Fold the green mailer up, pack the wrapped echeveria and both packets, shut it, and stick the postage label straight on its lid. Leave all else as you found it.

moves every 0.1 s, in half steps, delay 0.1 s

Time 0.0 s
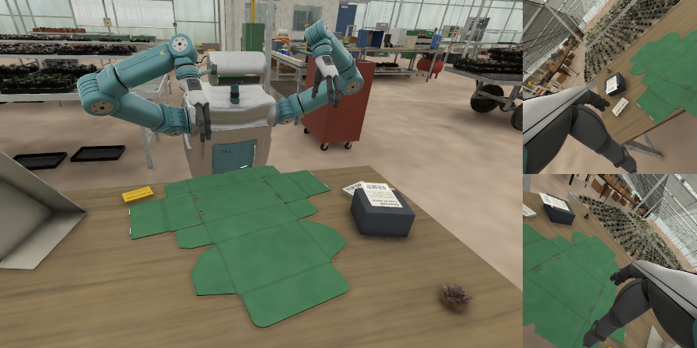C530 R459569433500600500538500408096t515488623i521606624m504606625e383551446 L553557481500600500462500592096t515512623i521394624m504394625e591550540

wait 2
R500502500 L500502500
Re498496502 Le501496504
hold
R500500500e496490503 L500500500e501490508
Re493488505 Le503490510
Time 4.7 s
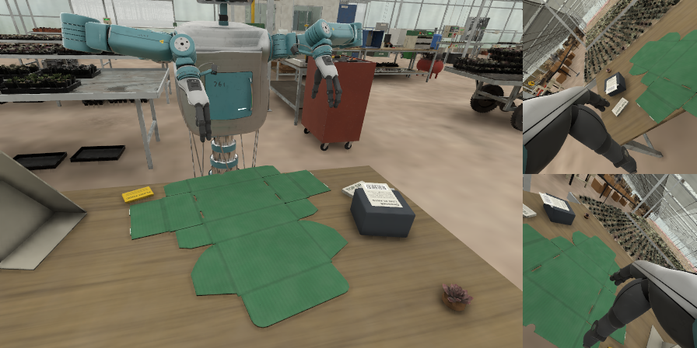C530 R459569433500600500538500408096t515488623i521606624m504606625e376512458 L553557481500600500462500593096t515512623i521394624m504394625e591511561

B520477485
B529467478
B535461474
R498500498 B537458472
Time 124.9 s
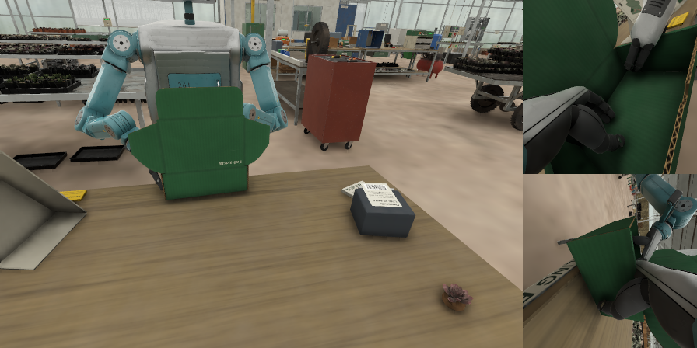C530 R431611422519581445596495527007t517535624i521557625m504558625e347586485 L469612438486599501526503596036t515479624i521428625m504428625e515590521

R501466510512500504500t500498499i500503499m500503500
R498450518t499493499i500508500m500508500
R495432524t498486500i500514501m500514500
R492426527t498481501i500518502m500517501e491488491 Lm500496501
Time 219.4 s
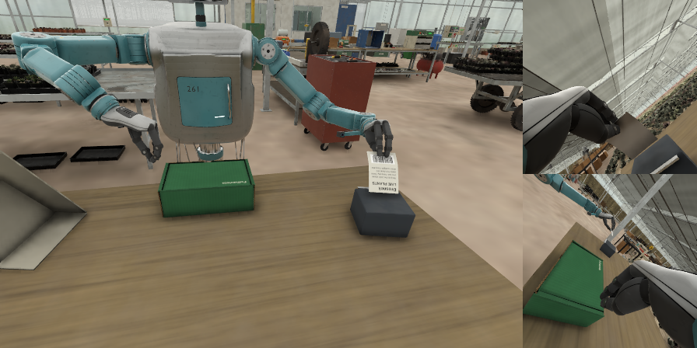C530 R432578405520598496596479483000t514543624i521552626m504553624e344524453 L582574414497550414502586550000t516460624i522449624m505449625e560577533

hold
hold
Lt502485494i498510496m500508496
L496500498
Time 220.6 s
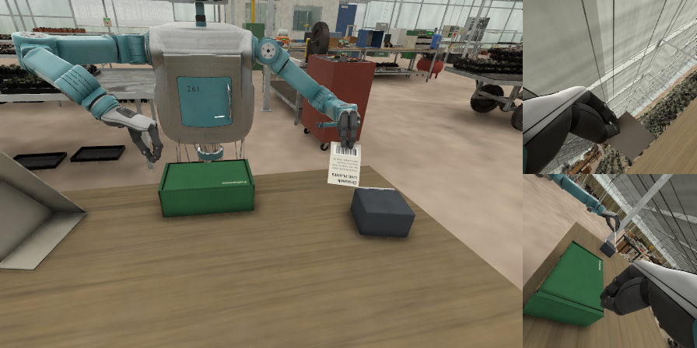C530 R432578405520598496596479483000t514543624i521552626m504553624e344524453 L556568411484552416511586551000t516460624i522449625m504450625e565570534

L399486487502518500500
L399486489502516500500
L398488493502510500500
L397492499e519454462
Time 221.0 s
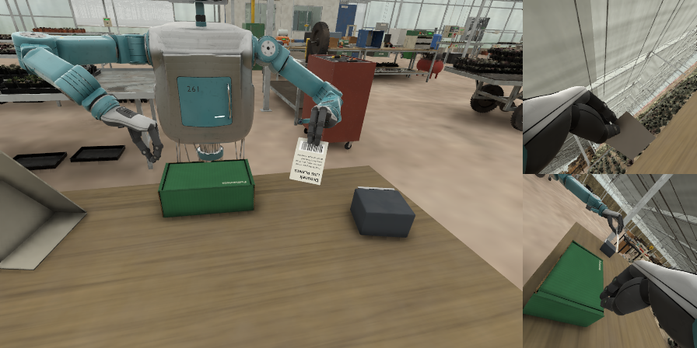C530 R432578405520598496596479483000t515543624i522552626m504553624e344524453 L531565408472553420517585550000t516460624i522449625m504450625e568565528

R504502497500498500500 L396496507500498500500e509466461
R509504491500494502500 L396502513500492500500e495488457
R512504485501492504500 L395506517500486500500e482512453
R514504486501490504500 L394510523500480500500e464538449
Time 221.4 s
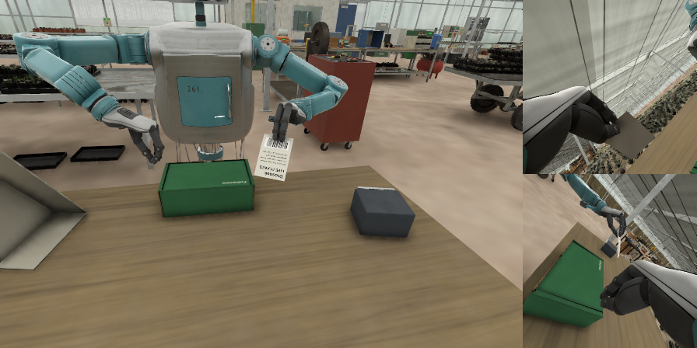C530 R433579404519598497597480485000t515543624i522552626m504553624e346525452 L509564410475553419515585551000t516460624i522449625m504450625e570558519

R514504488499492504500 L394510525498474500500e443558444
R509504489500494502500 L396510527498472500500e421574442
L396510527498472500500
R502502498 L396510527498472500500
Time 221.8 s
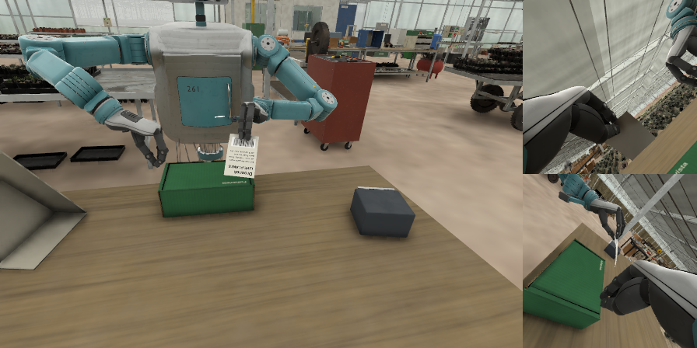C530 R435579401517598498598482490000t515543624i522552626m504553624e351526449 L490566414488552415507586551000t516460624i522449625m504450625e558569508

L396510527498472500500
L398512527498472500500
L408524525498474500500
L425536521498478500500
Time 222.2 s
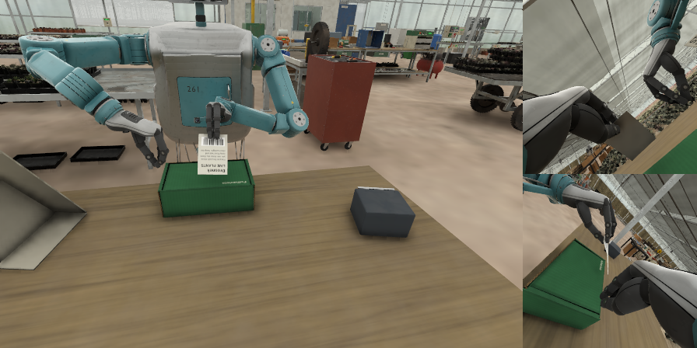C530 R435579401517598498598482490000t515543624i522552626m504553624e351526449 L466569421508550414495586550000t516460624i522449625m504450625e532585498

L458544517
L484546512
L499538508
L499528508
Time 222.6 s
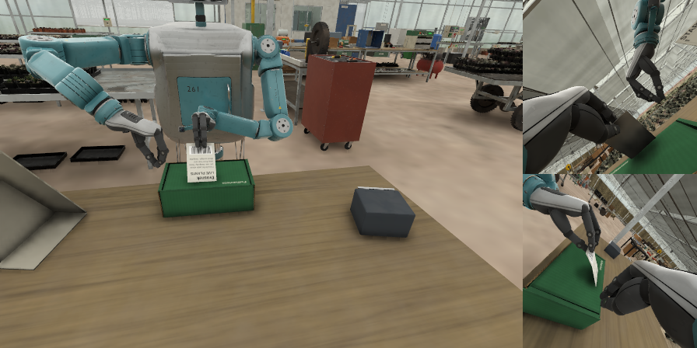C530 R436579401517598498598482490000t515543624i522552626m504553624e351526449 L458578424514550414492587549000t516460624i522449625m504450625e518591500

L499514504
hold
hold
R504502501500498500500 L498504502502506496500
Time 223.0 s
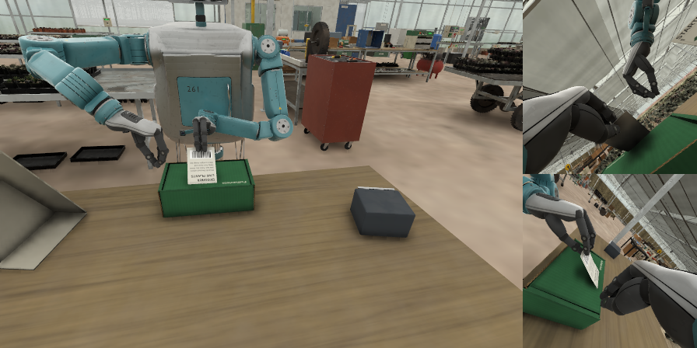C530 R435579401518598498598482490000t515543624i522552626m504553624e351526449 L458580425514550414492587549000t516460624i522449625m504450625e518592501

R510506501 L498508504503510492500e521492495
R518508504500496500500 L497516506501508494500
R522510505500496500500 L497522508
R522512505500496500500 L499522510
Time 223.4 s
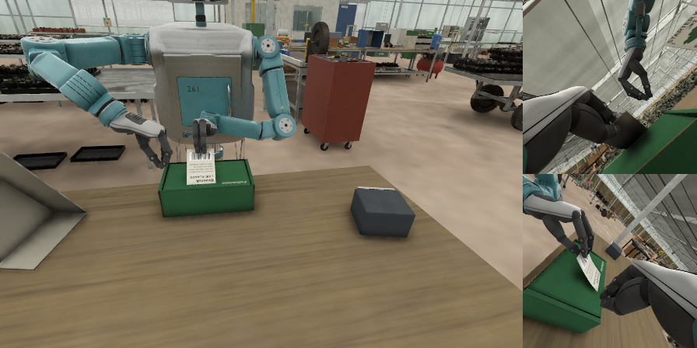C530 R438581401518598499598482493000t515543624i522552626m504553624e353527448 L458583425512550414498586550000t516460624i522449625m504450625e521591501

R520512505500496500500 L499518508
R518508504500496500500 L499510504
R514506504
R508504503500498500500
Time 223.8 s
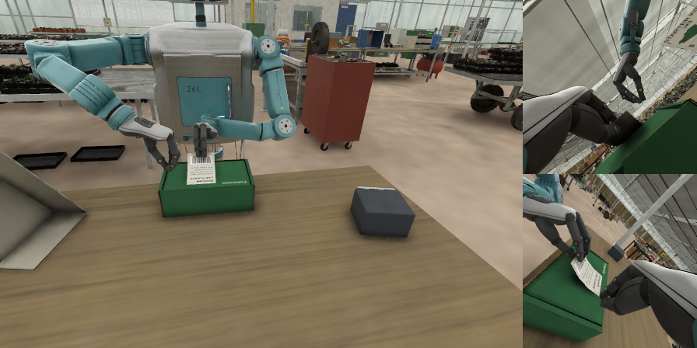C530 R442583402518598499598482495000t515543624i522552626m504553624e356528447 L457586427512550414498587550000t516460624i522449625m504450625e521592503

hold
hold
R518502502 L500504500
R537504507500498500500 L500508500500502498500i498511495m501508495
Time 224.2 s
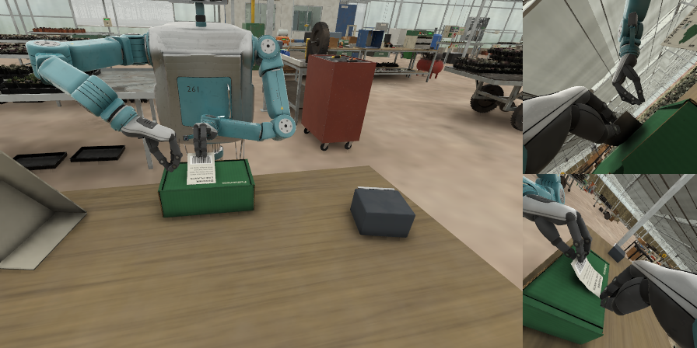C530 R443583403518598499598482496000t515543624i522552626m504553624e357528446 L457586427512550414497586550000t516460624i522449625m504450625e521592503

R555504511e538494487 L500512502
R565504512500496500500e548492486 L500512502
R567510513 L500512502500502500500
R561520512500498500500 L500508500
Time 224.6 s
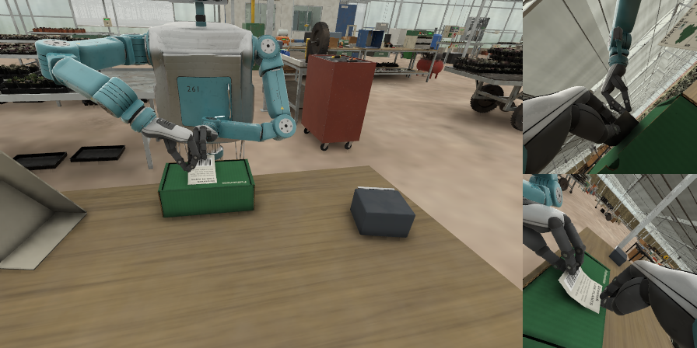C530 R455584405517598500598483498000t515543624i522552626m504553624e365528444 L457588427511550414499586550000t516460624i520449625m504451625e522592504

R537534507 L500504500
R514544502
R502540500
R500530500
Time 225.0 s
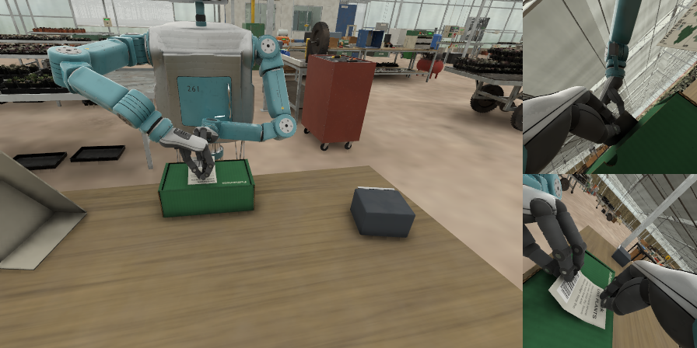C530 R462592406517599500598483499000t515543624i522552626m504553624e372532442 L457589427511550414499586550000t516460624i520449625m504451624e522592504

R500522500t500503499 L500500500
R498524500500498502500t501512495i499491496m500497499
R500526502t502521490i498484492m500494497
Rt503524487i498481490m501492496
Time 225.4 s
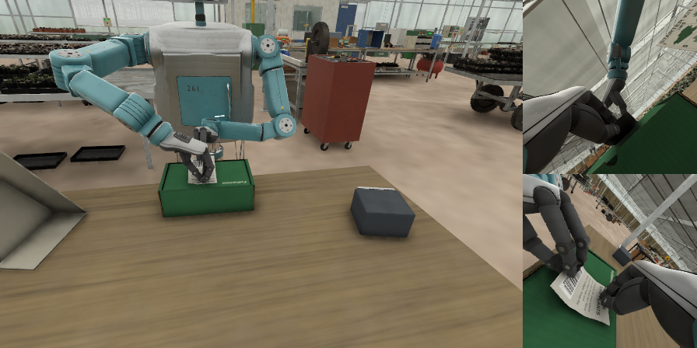C530 R461593406518598500598482499000t515546623i523552626m504552624e372534443 L457589427511550414499587550000t516460624i520449625m504450625e522591504

Rt502522488i496483492
Rt503518490i496488494m501494497
Rt505518491i499487494 Lt501489496i500508496m500505497
Ri500487493 Lt500496499i500503499m500502499
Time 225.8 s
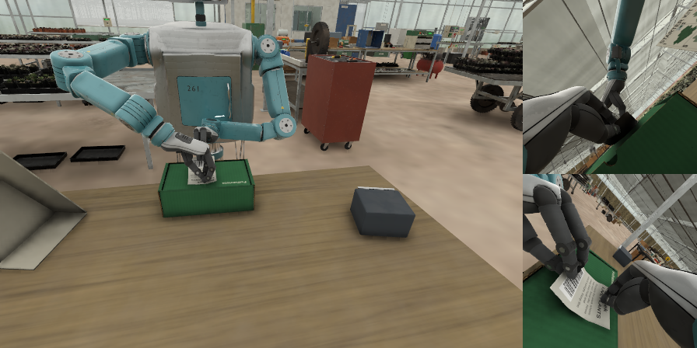C530 R462593407518598500598482499000t511550620i519546623m504553624e373534442 L457589427511550414499587550000t516460624i520449625m504450625e522592504

Rt506519491i500486493 Lt500501500i500499500m500499500
Li500499500m500499500
Lt500502500i500498500m500498500
Rt503512494i499491496m500495498 Lt500503500i500497500m500497500
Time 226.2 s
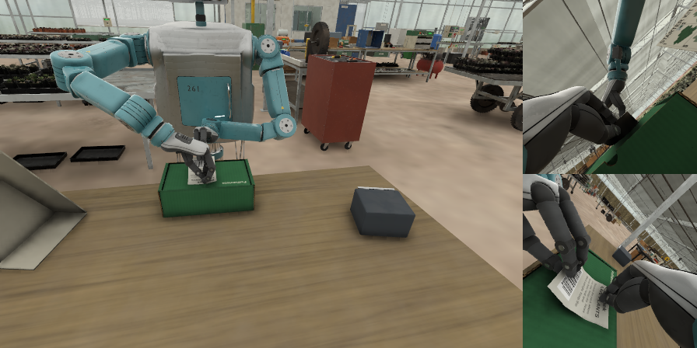C530 R462593406518598499598482499000t513552621i521546623m504552624e373534442 L457589427511550414499587550000t516461624i520448625m504449625e522592504

Rt502504498i500496499m500498500 Lt500507500i500493500m500493500
Rt500496501i501502502m499501502 Lt500512500i500490500m500488500
Rt499494501i500504502m499502502 Lt500512500
Lt499510500
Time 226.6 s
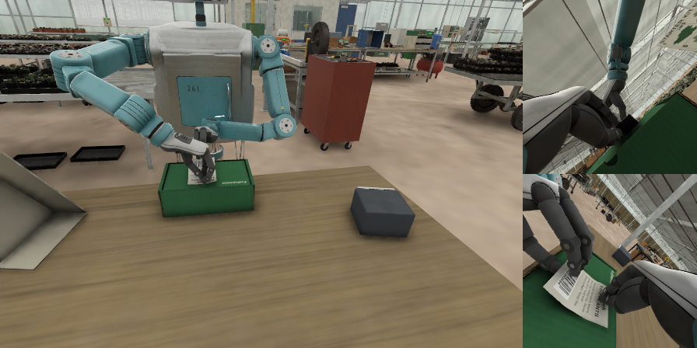C530 R462593406518598499598482499000t513550621i523546624m503553624e373534443 L457589427511550414499587550015t516470624i520440625m504440625e522592504

Rm500502502 Lt499507500
R496522501502500502500t500496501i501504502m500503502 Lt499504500i501499500
Ri502504502 Lt499502500
Rt499496501m499503502 Lt499500500
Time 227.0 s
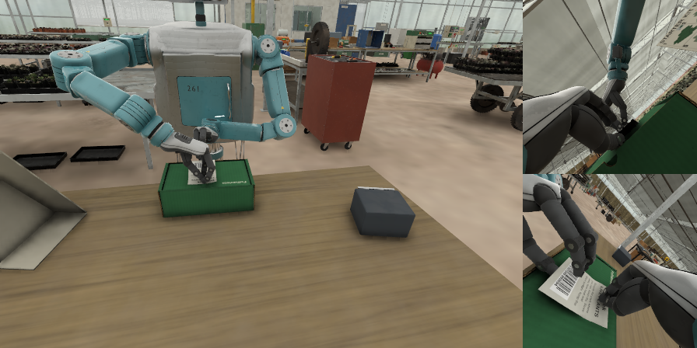C530 R462593406519598499598481499000t513548620i523546624m503553624e372534443 L457589427511550414499587550026t516477624i521436625m504436625e522592504

Rt499496500 Lt499499501
Ri502504501 L499500506
Rm499504502 L498500514t499498501
Rt498496501i502505502 L495498522t499498500
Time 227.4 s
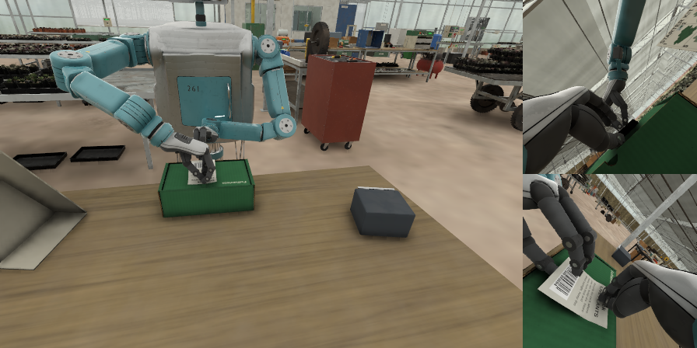C530 R462593406519598499598481499000t513548620i523546624m503552624e372534443 L457589428511550414499587550025t516476625i521436625m504436625e522592504

L494496530t499498500
L494496530t500496499
L496494530
L497492526
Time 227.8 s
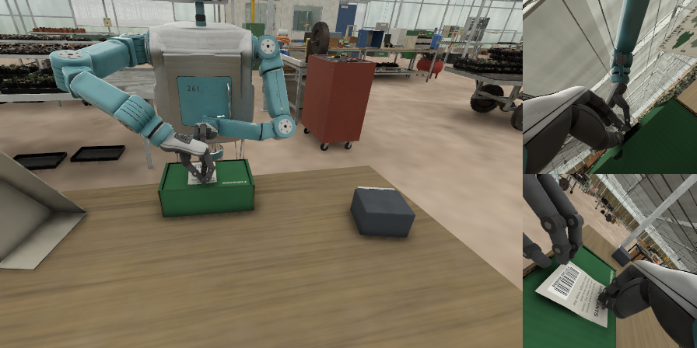C530 R462593406519598499598481499000t512547620i523546624m503553624e372534443 L456588434511550414499586550022t515473624i521436625m504436625e522593507

L497492520
hold
L498498502
hold
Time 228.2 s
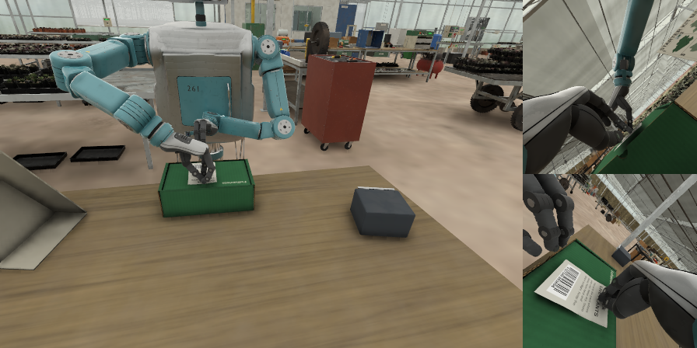C530 R462593406519598499598481499000t512547620i523546624m503553624e372534443 L455586438511550414499586550020t515471624i521436625m504436625e521594509

hold
hold
hold
L501502496
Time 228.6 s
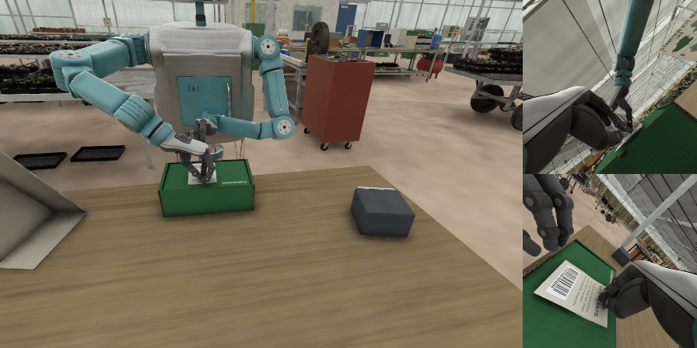C530 R462593406519598499598481499000t512547620i523546624m503553624e372534443 L455586438511550414499587550020t515471624i521436625m504436625e521594509

Rm499504503
hold
hold
R494514519t499494501i503507502m499506503 Lt500506500i500493500m500493500
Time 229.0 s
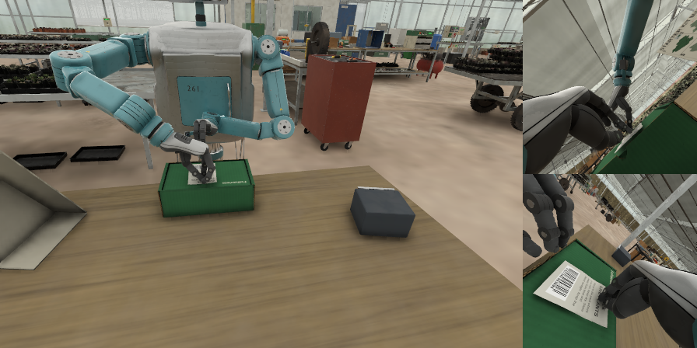C530 R462593406519598499598481499000t512547620i523547624m502553624e372534443 L455586438511550414499587550020t515471624i521436625m504436625e521594509

R491506535t499484503i504516504m499513504e480480501 Lt500509500i500490500m500490500
R489496553t499474502i501523503m499520503
R488484563502498502500t501476501i500523501m500519502 Lt500505500
R488474565502498502500t503479501i498518499m501513499
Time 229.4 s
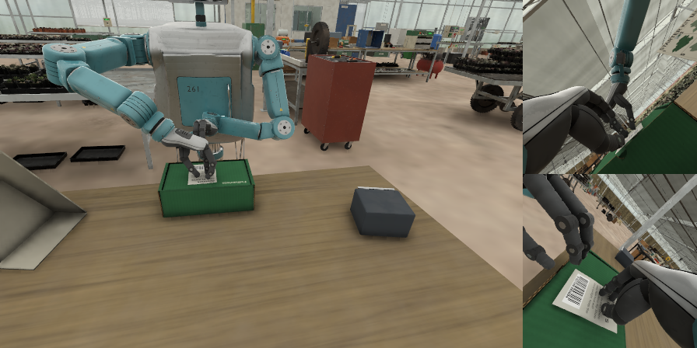C530 R460592414517598500598483499021t510529622i526563629m501568628e368531443 L455586437511550414499586550037t515479624i521427625m504427625e521594509

R482470560t503491501i498512499m502505499
R455472541502504500500t502498501i498504498m501501499e449458518
R423476518500510498500t501502501i498500499m501499499
R403478500501514496500 L500500500
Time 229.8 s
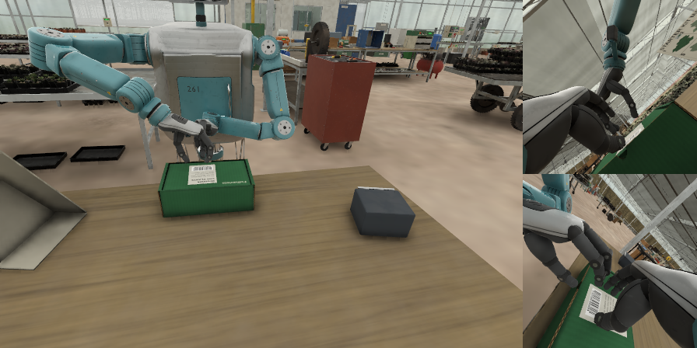C530 R453586424517599499599483497045t513516623i523576627m503576626e360522445 L455586437511550414499586550039t515480624i521426625m504426625e521594509

R396480491501516494500i499499499
R393482484501516494500t501501501e408506559
R393484484501514496500e417508562 Le503496492
R393484484501514496500t501501501i499500500m501499500e425512567
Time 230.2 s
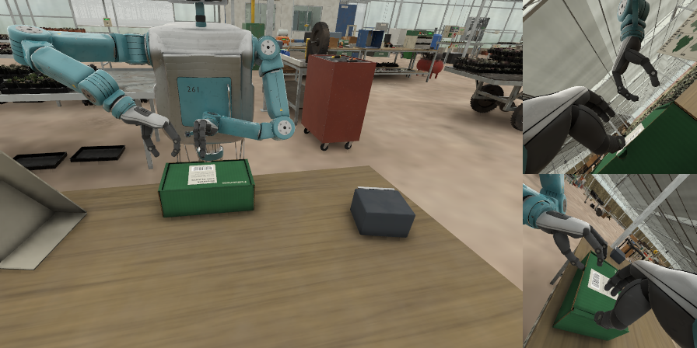C530 R431582422521598497597479486042t514518624i522574626m503575626e340521456 L455586437511550414499586550039t515480624i521426625m504426625e521594509

R395484483501516496500e433512568
R411486487501514496500t501501500e450510556 L500502500
R433490489500510498500
R463494493
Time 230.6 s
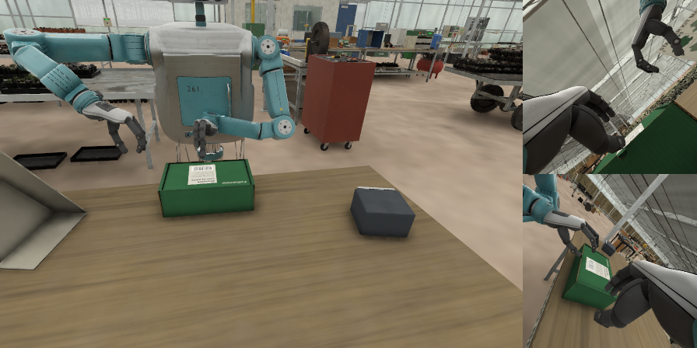C530 R411579419524597494594476476041t515519625i521575626m504574626e325523470 L455586437511550414499586550039t515480624i521426625m504426625e522594508

R486498496500502500500
hold
hold
hold
hold
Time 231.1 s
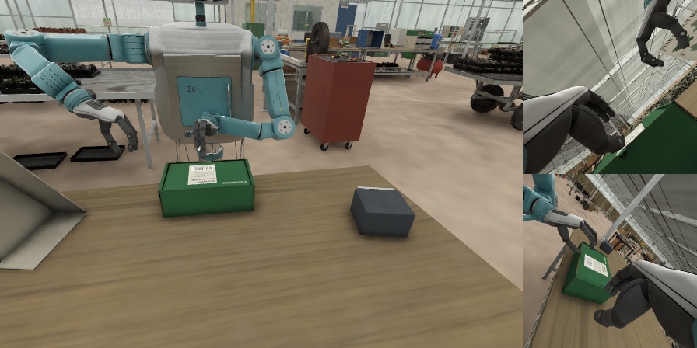C530 R408578418524597494594475475040t515519624i521575626m504574626e323524473 L455586437511550414499586550039t515480624i521426625m504426625e522594508

R502502502 L500500502
hold
L500500502
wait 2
L521492497498500500500t500503500i500496500m500496500
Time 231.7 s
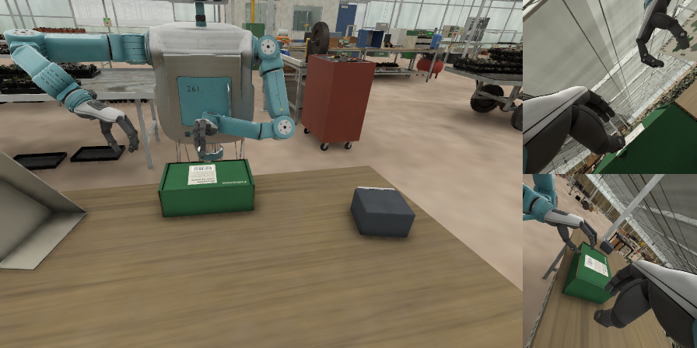C530 R408578418524597494594475475040t515519624i521575626m504574626e323524473 L455586438511550414499586550039t515480624i521426625m504426625e522594508

L543480493496500501500t500505500i500495500m500495500
L566472488494498503500
L580468488493498505500
L592472488493500505500
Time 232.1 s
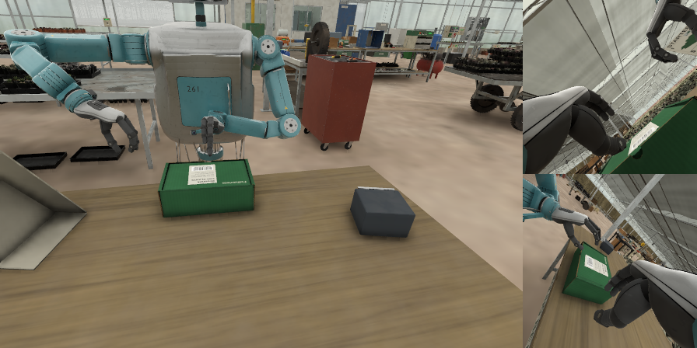C530 R408578418524597494594475475040t515519624i521575626m504574626e323524473 L463583436511548413498588548048t515484624i521422625m504422625e529592508

L600478491492504503500e600452521
L606486491494506501500e607438530
L608490494496508499500e606428542
L608492494496508499500e597420549
